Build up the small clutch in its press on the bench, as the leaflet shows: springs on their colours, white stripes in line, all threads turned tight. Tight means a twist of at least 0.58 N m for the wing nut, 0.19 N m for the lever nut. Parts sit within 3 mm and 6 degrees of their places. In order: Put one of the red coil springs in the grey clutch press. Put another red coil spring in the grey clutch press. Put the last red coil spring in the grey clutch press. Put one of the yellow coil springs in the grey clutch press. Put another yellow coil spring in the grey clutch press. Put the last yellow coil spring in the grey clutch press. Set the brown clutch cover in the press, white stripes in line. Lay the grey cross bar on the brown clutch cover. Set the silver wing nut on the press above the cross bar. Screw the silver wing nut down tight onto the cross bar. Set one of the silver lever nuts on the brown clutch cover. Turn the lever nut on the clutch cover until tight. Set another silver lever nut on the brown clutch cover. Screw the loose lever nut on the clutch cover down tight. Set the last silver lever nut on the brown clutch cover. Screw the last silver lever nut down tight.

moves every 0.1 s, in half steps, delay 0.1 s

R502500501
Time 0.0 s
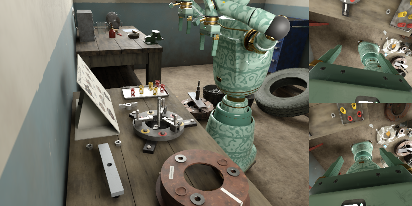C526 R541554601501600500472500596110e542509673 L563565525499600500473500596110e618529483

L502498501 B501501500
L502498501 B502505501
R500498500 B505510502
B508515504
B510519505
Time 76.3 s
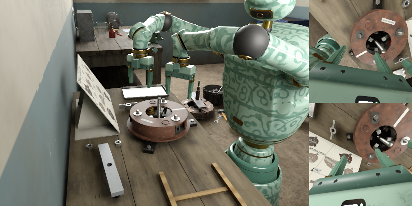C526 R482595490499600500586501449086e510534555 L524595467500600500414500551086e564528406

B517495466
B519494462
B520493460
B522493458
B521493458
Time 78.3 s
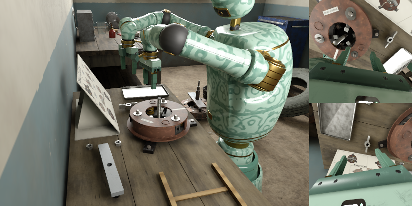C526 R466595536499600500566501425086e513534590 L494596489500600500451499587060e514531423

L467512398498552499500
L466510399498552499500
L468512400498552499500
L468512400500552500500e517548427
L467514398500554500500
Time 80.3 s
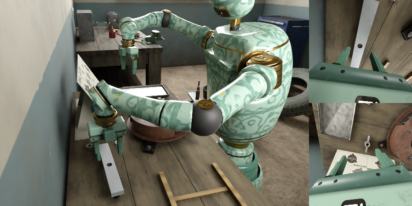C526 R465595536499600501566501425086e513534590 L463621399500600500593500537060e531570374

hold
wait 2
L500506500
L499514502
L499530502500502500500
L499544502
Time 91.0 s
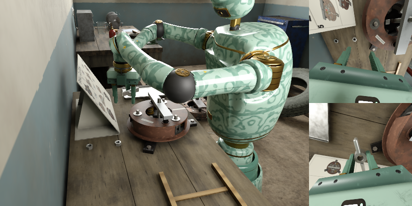C526 R470618519500600500570500429033e504546580 L471595448500600500600500493056e517556393

R558436429500438500500
R560444428500440500500
R565450424500438500500
R566458422500438500500
R568464421500438500500
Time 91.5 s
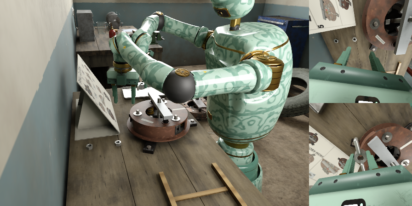C526 R485601500500600500598500480033e502535569 L471595448500600500600500493056e517556393

R566472420500438500500
R566486422501440498500
R559500428500446500500
R540514450498464499500
R519522478498482499500
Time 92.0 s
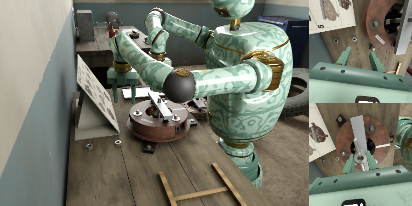C526 R502596478500600501593500536033e500530549 L472595448500600500600500493056e517556393

R507516494
hold
R503498499500500500500
hold
R500498500
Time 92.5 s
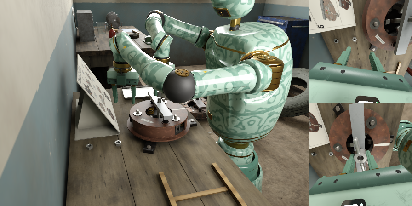C526 R505600475500600500590500543033e500532546 L472595448500600500600500493056e517556393

R498500499
R499504497
R499510497
R501516498
R500518500
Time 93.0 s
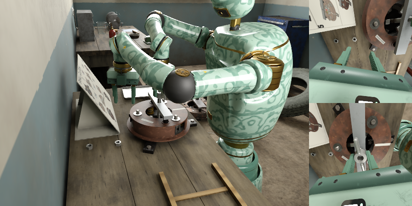C526 R504601475500600500590499543033e499532545 L472595448500600500600500493056e517556393

R502518501
R502512501
R502506501
hold
hold
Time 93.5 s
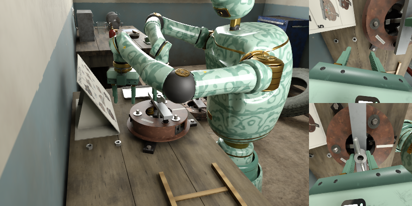C526 R504606475500600500590499543033e499535545 L471595448500600500600500493056e517556393

R502502501500500500519
hold
hold
hold
R501490498
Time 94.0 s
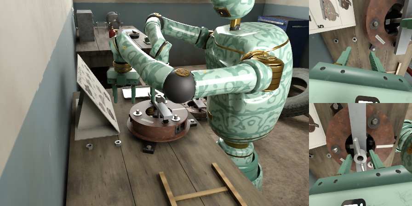C526 R504606475500600501590499544052e499535545 L472595448500600500600500493056e517556393

R500476500
R496462500
R487454499
R473462497499500502460
R456484496499500502460
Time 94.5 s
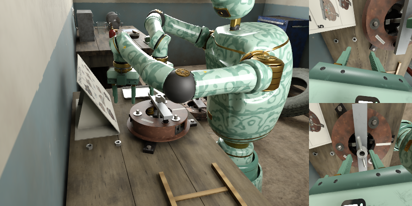C526 R502598474500600500590500543052e500531545 L472595448500600500600500493056e517556393

R456514496500500500460
R471540496500500500480
R487548499
R498540499
R506526516
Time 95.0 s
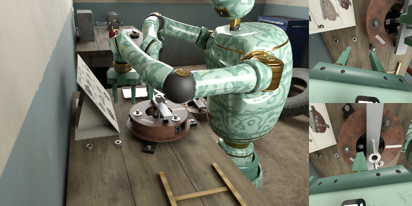C526 R494605474500600500590500544000e499534544 L471595448500600500600500493056e517556393

R514510543
R528502556
R548498550
R565498527
R571498499
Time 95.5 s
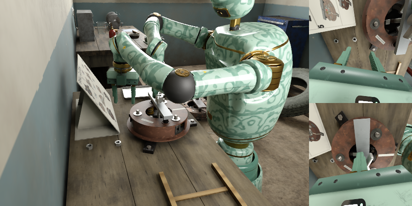C526 R502607484500600500590500543000e499535553 L471595448500600501600500493056e517556393

R562500473
R548500451
R526498437
R501498430
R473498438
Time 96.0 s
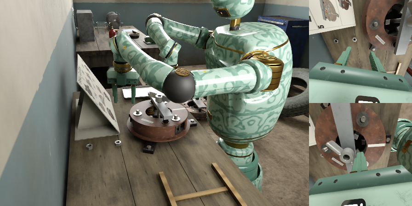C526 R513607473500600500590500543000e499535543 L472595448500600500600500493056e517556393

R451500454
R436500476 L500500500
R432500505
R438498531
R455498552
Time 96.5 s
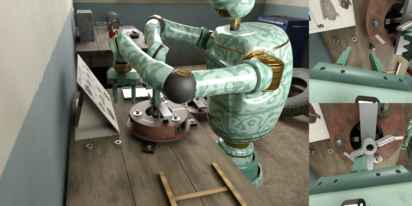C526 R499607467500600500590500544000e499537536 L472595447500600501600500493056e517557393

R480498565
R506498570
R532500560
R555500544
R567500521
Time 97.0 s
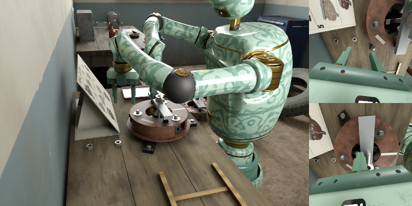C526 R499607483500600499590501543000e499535552 L471595448500600501600500493056e517557393

R569498492
R561498466
R544498445
R520498435
R494498430
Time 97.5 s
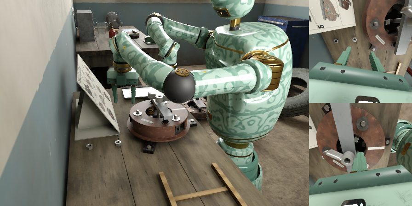C526 R513607476500600500590500543000e499535546 L471595448500600500600500493056e517557393

R468500440
R446500458
R435500484
R432500511
R444498536
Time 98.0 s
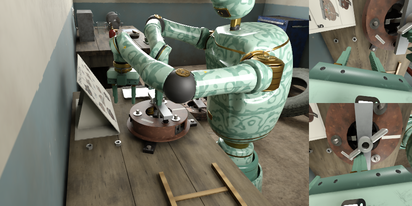C526 R502607466500600500590500544000e499536535 L472595448500600500600500493056e517556393

R461498557
R483498567
R510500570
R538500557
R559500540
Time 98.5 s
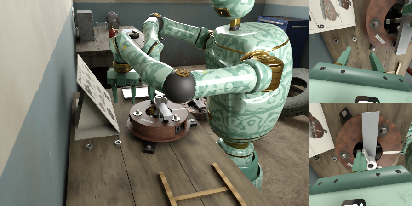C526 R497607481500600499590501544000e499536549 L471595448500600501600500493056e517557393

R568500515
R570498490
R560498463
R541500442
R515500432
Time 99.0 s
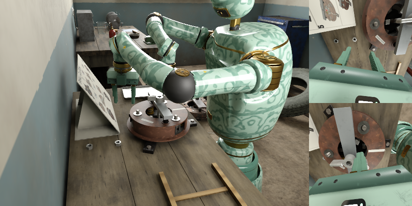C526 R512607479500600500590500543000e499535549 L471595448500600500600500493056e517557393

R489498432
R464498444
R442498463
R434500490
R434500516
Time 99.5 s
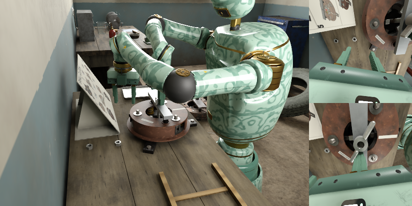C526 R504607466500600501590499543000e499536535 L472595448500600500600500493056e517556393

R446498542
R466498561
R491498568
R519500565
R544500555
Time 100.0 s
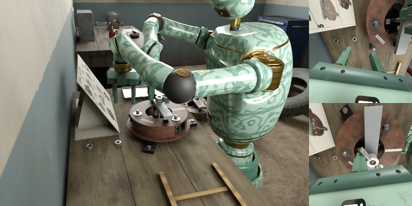C526 R496607478500600500590501544000e498536547 L471595447500600501600500493056e517557393

R560500533
R569498507
R568498480
R553498456
R533500440
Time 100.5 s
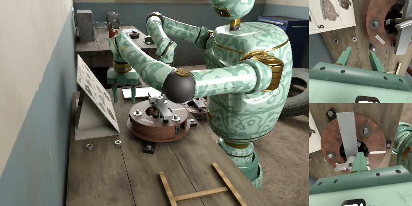C526 R511607481500600500590500543000e499534551 L471595448500600500600500493056e517557393

R508498433
R481498435
R457498448
R440500469
R445500486
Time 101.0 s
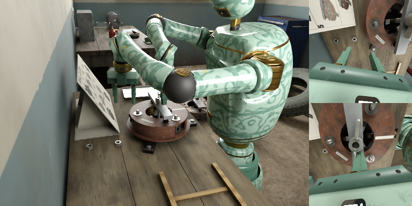C526 R507607466500600501590500543000e499535536 L472595448500600500600500493056e517556393

R469500495
hold
hold
hold
R478498521
R458498540
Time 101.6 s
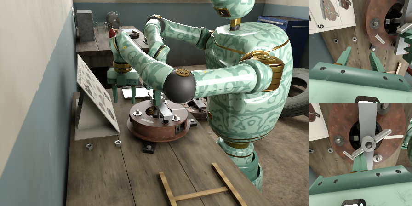C526 R501607465500600500590500544000e499536535 L472595448500600500600500493056e517557393

R463498558
R481498566
R500498559
R514500543
R521500531
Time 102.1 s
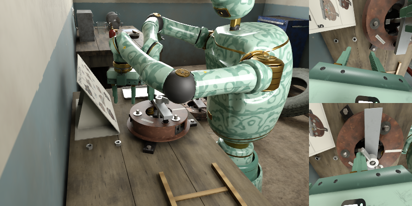C526 R495607479500600499590501544000e499535549 L471595448500600501600500493056e517557393

R524498524
R525498518
R528498517
R526498516
hold
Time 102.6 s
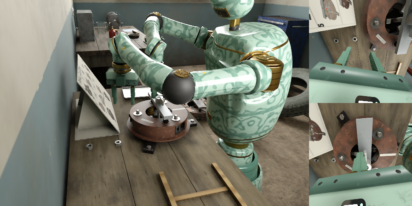C526 R499607483498600499590502543000e499535554 L471596447500600501600500493056e517557393

hold
R507498508
R496498500
R488498492
R486496487
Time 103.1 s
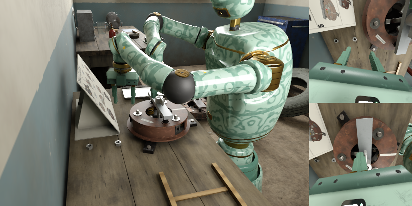C526 R498607483499600499590501543000e499535553 L471595448500600501600500493056e517556393

R488480488
R496460498500498500500
R501438518500492500500
R500426539500486500540
R499438565500480500500
